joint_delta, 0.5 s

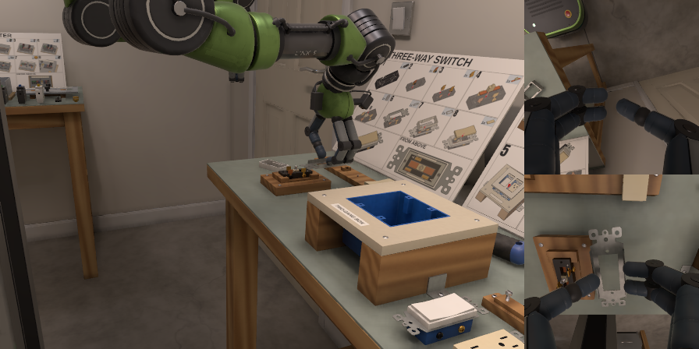R joints -11 8 83 39 -89 95, 493 -70 71, -2 -2 -100, 13 -99 2, 25, tips 0 -21 129, 12 20 131, -12 20 131. L joints 13 -2 112 -33 -86 -127, 454 368 172, 0 0 -100, 34 94 0, 9, tips 0 14 129, 12 -13 130, -12 -12 131. Torso joints 803. Base. Camera 80 -762 310, 35 88 -32, 93 -37 2

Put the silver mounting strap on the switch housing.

R397468509493631607485t500509496i500493497m500493497 L500501499500500500501t500499500i500500500m500500500 B500500500
